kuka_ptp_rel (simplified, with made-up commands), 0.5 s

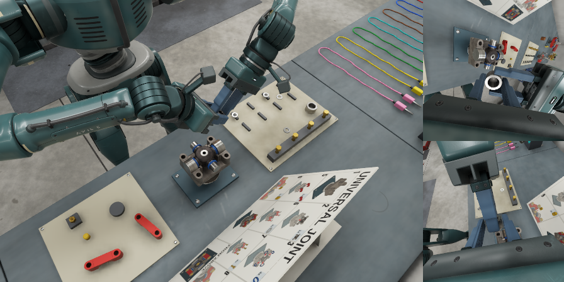R joints 91 30 -88 101 107 -50 -24, 446 59 209, 1 71 -71, 100 -1 1, 38. L joints 95 50 -93 106 -58 55 46, 447 69 208, -1 -70 -72, -1 -72 70, 34. Torso joints 430. Base. Camera 761 -211 716, -43 35 -83, 62 78 1

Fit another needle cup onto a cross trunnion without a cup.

R: GRIP(28.2)
L: GRIP(45.0)
